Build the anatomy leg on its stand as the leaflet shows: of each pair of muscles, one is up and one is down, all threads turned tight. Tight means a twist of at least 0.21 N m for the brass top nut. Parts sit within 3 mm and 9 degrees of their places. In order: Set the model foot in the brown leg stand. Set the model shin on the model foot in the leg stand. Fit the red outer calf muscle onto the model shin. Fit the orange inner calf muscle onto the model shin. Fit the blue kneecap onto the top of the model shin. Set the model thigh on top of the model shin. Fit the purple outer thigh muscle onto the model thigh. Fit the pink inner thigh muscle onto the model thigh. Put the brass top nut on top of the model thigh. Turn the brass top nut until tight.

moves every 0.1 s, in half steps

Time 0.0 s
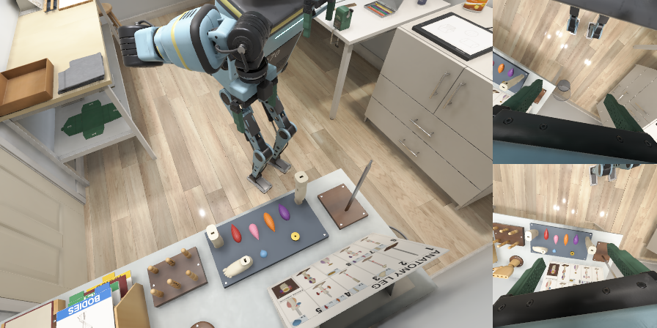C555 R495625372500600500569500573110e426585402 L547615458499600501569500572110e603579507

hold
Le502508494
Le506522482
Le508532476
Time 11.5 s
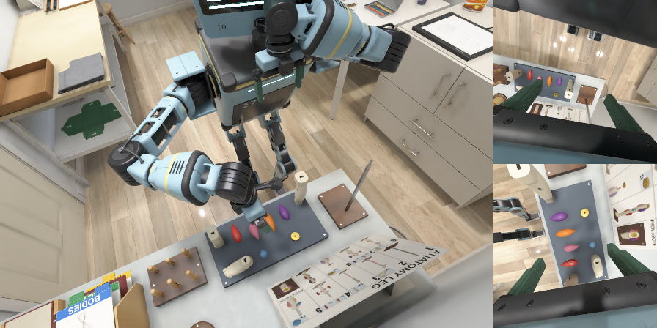C555 R492678327521597510541500409106e409636349 L512626395497600501590502543110e581606405

R457572449510500478460 L516548476508468518460e565498529
R461568451508498478466 L516546476508468520468e559500529
R459570453508498478500 L516546478508468520500e558518523
R461568453508498478500 L516546480508468520500
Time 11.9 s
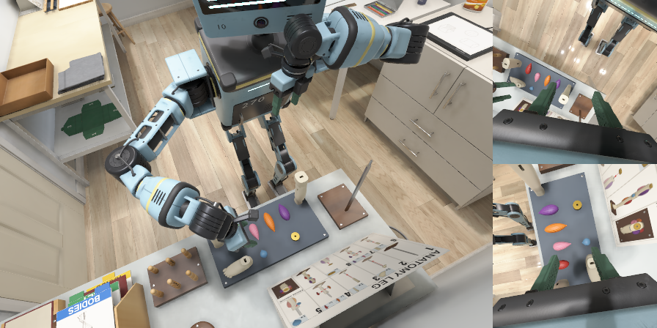C555 R484692317535592517542500409057e401646353 L515635390484599505578510562064e595607410

R459568451510498478500 L516546478508468520500
R459566451510498478500 L516546476508468520500
R459568453508498480500 L516546476508468518500e540554509
R463564457508500480500 L516546476508468518500e542556513
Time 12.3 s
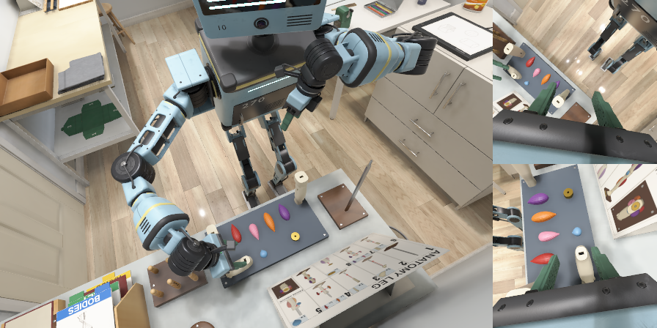C555 R474708305550583525543501410057e401654354 L519647385467594504556516581064e604618413

R477538474 L516544478508468520500
R492512490500500496500 L518544476508468520500
L518546476508466520500
L516546476508468518500
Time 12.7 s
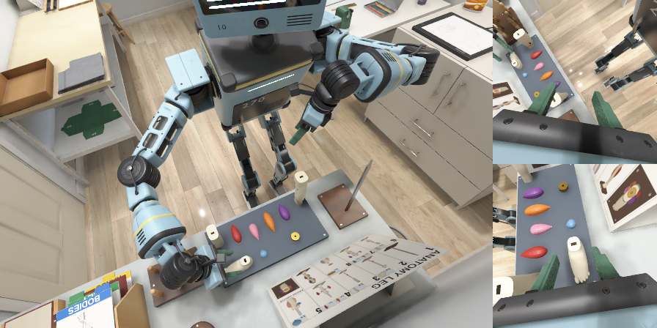C555 R471713302555579527543500410057e403657354 L523657380453588500532517593064e613629417

L516544476508468518500
L517544474506468520500
L519544474506468520500
L518544476508468518500
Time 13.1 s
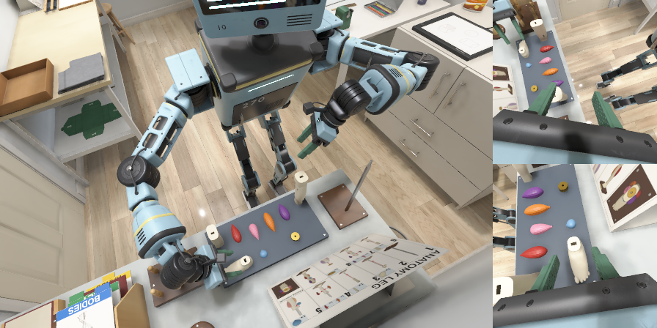C555 R471713302555579527543500410057e403657354 L527667374442581491506515599064e619639423

L519544474508466518500
L519544474508468520500
L519544474508468520500
L521546474508468520500e517532532
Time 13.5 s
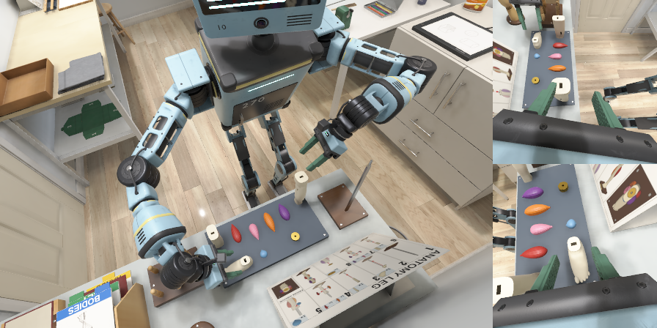C555 R471713302555579527543500410057e403657354 L531676369434573481480508598064e624648430

L521546474508468518500
L518540476506470518500
L510526484504480512500
hold
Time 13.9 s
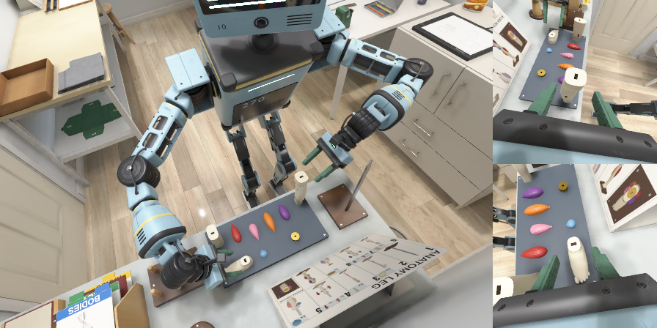C555 R471713302555579527543500410057e403657354 L534685364431566470460499592064e626654435

hold
hold
R502528500500498500500 L484512494
R504554500500496500500 L468524485
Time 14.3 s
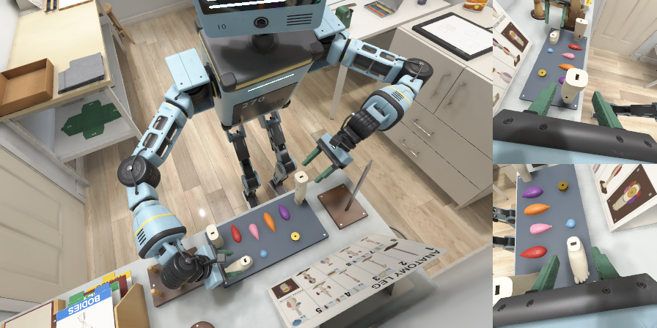C555 R471715302555579527544500410057e404658354 L533686364431566470459499591064e626654434

R502560502 L464526483
R500546500 L470520485
R500530500 L480512494
R502516500500500500460 L490508496502500500460
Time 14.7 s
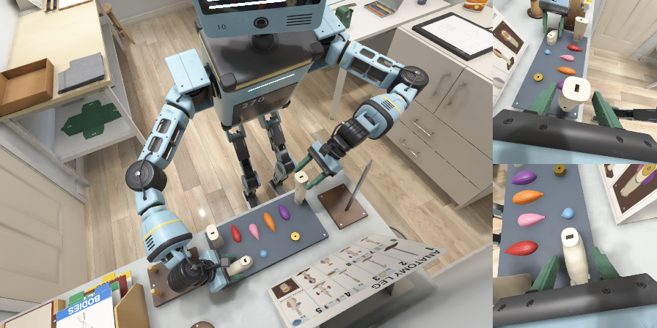C555 R472725302555579528545500411057e407663353 L527690361431566470460499591064e622657429

R500508500500500500460 L496504498502500500460
R500504500500500500460 L498502498500500500460
R500502500500500500460 L498500500500500500460
R500502500500500500490 L500500500500500500490
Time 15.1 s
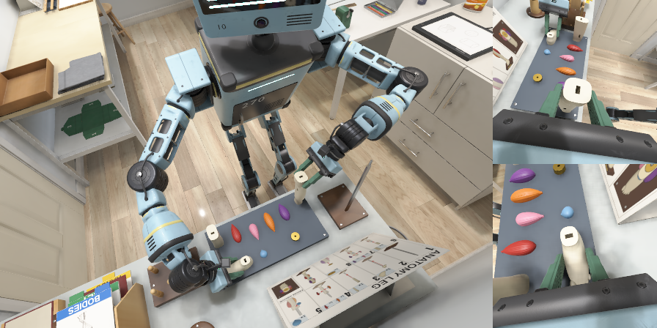C555 R472726302555579528545500411038e407663353 L526691360431566470460499591044e621657428

R500502500500500500490 L500500500500500500490
R500502500500500500490 L500500500500500500490
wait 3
R500468500 L500478500
R502436502e478464500 L500456502
R508418504498504500500 L506438506
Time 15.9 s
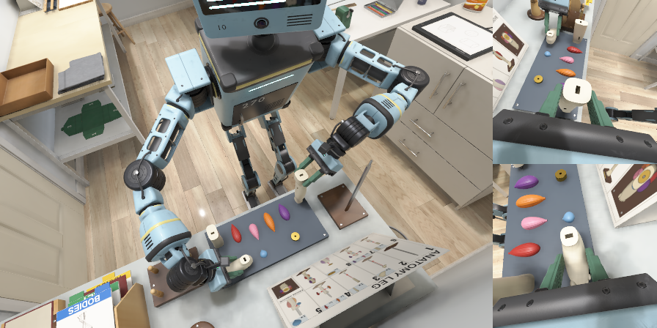C555 R472722302555579528545500411038e405660353 L526688360431566470460499591044e621655428

R520424512500510500500 L516434510
R542432523500522500500 L540428519e525460529
R561440533500532500500 L559426529
R571442539500538500500 L569424533
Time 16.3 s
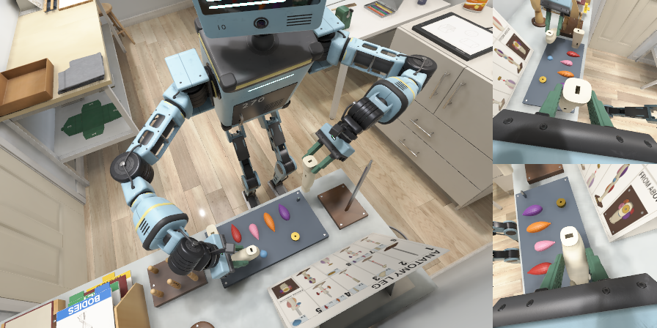C555 R480705307558580518531500405038e398653355 L534671364431566470459499591044e626647434

R571444539502538498500 L571426535
R569444537502538498500 L571424535
R567444537500538500500 L569424535
R569444539500538500500 L569424533
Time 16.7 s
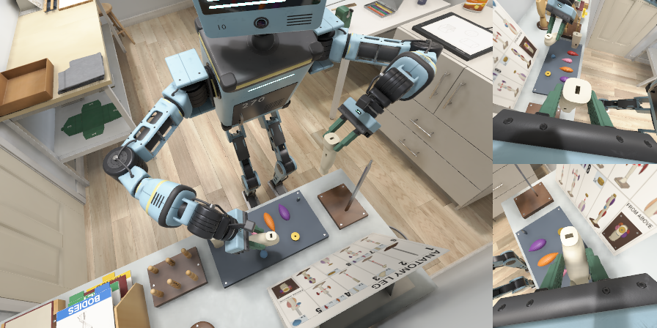C555 R495693315561580501502500400038e396648356 L549655372431566470460499591044e633642446

R569444539502538498500 L571424531
R567444537500538498500 L574424523e513470542
R567446537500538500500e540464477 L576424514
R567446539502538500500 L578424502
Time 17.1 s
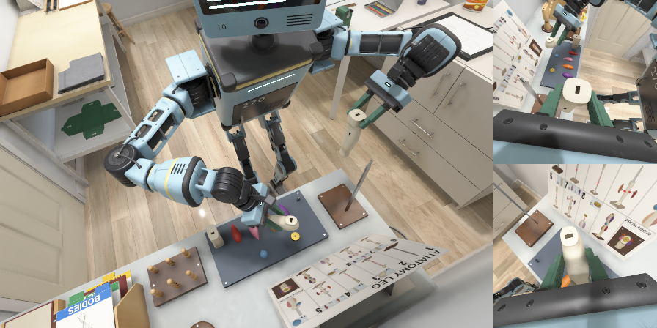C555 R510681324559579484474500403038e403642352 L565638377431566471460499592044e636636455

R567444537502538500500 L578428488
R565444537500538500500 L577432474
R565446537500540500500 L577434462
R565446539500540498500 L577434458
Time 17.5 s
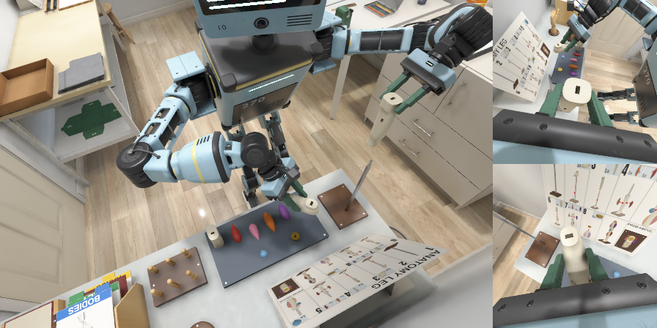C555 R524669332552580468448499415038e419634346 L582623373431566471460499592044e634630451

R565444539500538498500 L575436455
R563446539500536500500e604446496 L573438455
R561446539500536500500 L569440457
R561446539500538500500 L545462473
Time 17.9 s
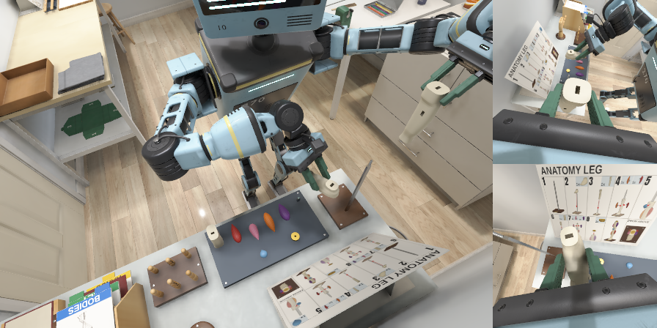C555 R538657340541579455426499432038e441623345 L598610364430565471461499592044e628621440

R563446539500538500500 L516488488
R565444543500538500500
R561446541500536500500 L500500500
R537466527498522500500
